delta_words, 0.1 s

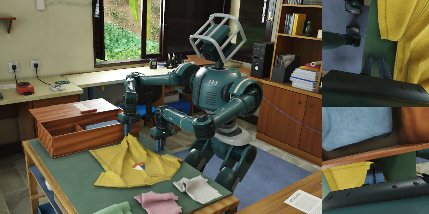R -156 689 1574, -10 99 11, 81 2 58, 4. L 20 740 1506, -5 100 7, -82 0 -57, 19. Base. Camera 764, 1 32 95, 100 -3 0

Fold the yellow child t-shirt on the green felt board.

R right 1 up 27 near 4 tipleft 1 close 4 L left 2 down 10 near 1 tipleft 1 B500500500
